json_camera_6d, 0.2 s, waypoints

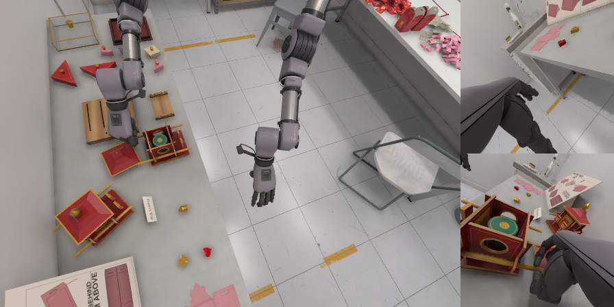R -358 -54 789, -3 39 92, 4 92 -39, 0, tips 15 34 108, 21 53 109, 5 45 63, -12 42 56, -27 38 55. L 89 132 787, -10 42 90, -10 -91 41, 96, tips 15 12 123, 26 -105 124, 5 -106 125, -16 -106 122, -40 -102 103. Base. Camera 1570, 10 -42 -90
{"right": {"position": [-0.358, -0.054, 0.789], "rotation": [0.999, -0.023, 0.040, 0.037, 0.919, -0.393], "gripper": 0.000, "thumb": [0.015, 0.034, 0.108], "index": [0.021, 0.053, 0.109], "middle": [0.005, 0.045, 0.063], "ring": [-0.012, 0.042, 0.056], "little": [-0.027, 0.038, 0.055]}, "left": {"position": [0.089, 0.132, 0.787], "rotation": [-0.990, 0.045, -0.134, -0.097, -0.906, 0.413], "gripper": 0.096, "thumb": [0.015, 0.012, 0.123], "index": [0.026, -0.105, 0.124], "middle": [0.005, -0.106, 0.125], "ring": [-0.016, -0.106, 0.122], "little": [-0.040, -0.102, 0.103]}, "base": [0.000, 0.000, 0.000]}

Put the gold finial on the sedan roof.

{"right": {"position": [-0.358, -0.054, 0.788], "rotation": [0.999, -0.023, 0.040, 0.037, 0.919, -0.393], "gripper": 0.007, "thumb": [0.015, 0.028, 0.108], "index": [0.022, 0.062, 0.109], "middle": [0.005, 0.044, 0.066], "ring": [-0.012, 0.041, 0.059], "little": [-0.027, 0.038, 0.056]}, "left": {"position": [0.089, 0.132, 0.787], "rotation": [-0.990, 0.045, -0.134, -0.097, -0.906, 0.413], "gripper": 0.096, "thumb": [0.015, 0.012, 0.123], "index": [0.026, -0.105, 0.124], "middle": [0.005, -0.106, 0.125], "ring": [-0.016, -0.106, 0.122], "little": [-0.040, -0.102, 0.103]}, "base": [0.000, 0.000, 0.000]}
